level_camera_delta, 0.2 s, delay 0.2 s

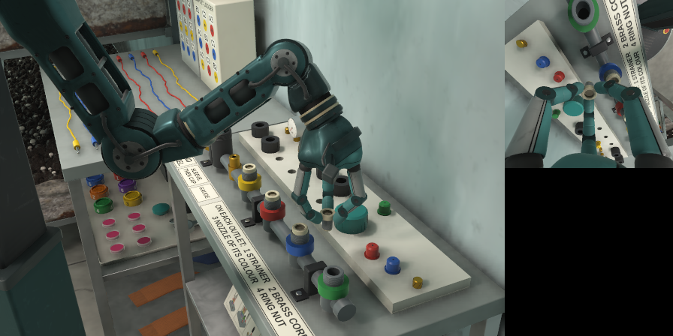R 93 499 749, -1 100 0, -81 -1 59, 20, tips 0 -18 152, 16 9 152, -16 9 152. Base. Camera 1468, -2 48 87, 100 5 0

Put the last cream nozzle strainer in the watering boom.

R497484415499501500485t500505497i493496497m507495497 B500500500
